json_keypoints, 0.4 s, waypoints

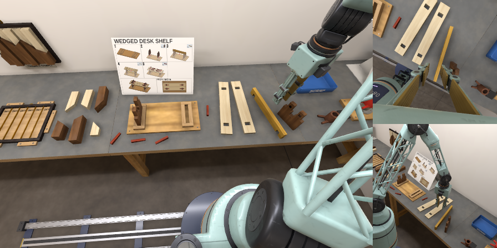R 497 -247 201, 1 3 -100, 36 -93 -3, 40. Base. Camera 47 205 780, 51 -4 -86, -7 -100 0
{"arm": {"points": [496.8, -250.7, 321.1, 486.9, -219.3, 201.9, 508.1, -275.0, 200.4]}, "base": [0.0, 0.0, 0.000]}

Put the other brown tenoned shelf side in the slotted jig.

{"arm": {"points": [486.1, -359.7, 299.7, 474.4, -332.3, 179.7, 497.4, -387.3, 179.7]}}
